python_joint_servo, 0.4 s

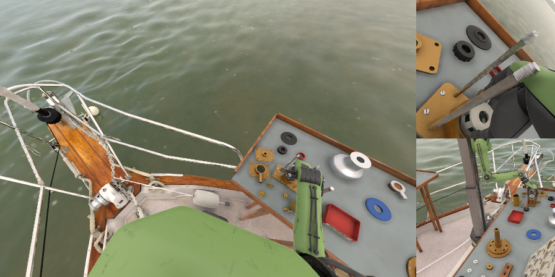R joints 3 17 96 -65 17, 496 -309 66, -4 -13 -99, 97 -26 0, 39, tips 15 18 124, 24 72 125, 6 72 125, -10 40 64. Torso joints 920. Base. Camera 116 24 772, 52 19 -83, 34 -94 0
arm.servo_j([0.044, 0.304, 1.671, -1.128, 0.294])
arm.gripper.move(0.039)
arm.move_thumb(0.015, 0.018, 0.124)
arm.move_index(0.024, 0.072, 0.125)
arm.move_middle(0.006, 0.072, 0.125)
arm.move_ring(-0.010, 0.040, 0.064)
torso.move(0.920)
base.move(0.000, 0.000, 0.000)

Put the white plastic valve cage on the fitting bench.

arm.servo_j([0.055, 0.320, 1.760, -1.237, 0.324])
arm.gripper.move(0.024)
arm.move_thumb(0.016, 0.027, 0.123)
arm.move_index(0.023, 0.066, 0.125)
arm.move_middle(0.006, 0.067, 0.124)
arm.move_ring(-0.010, 0.040, 0.059)
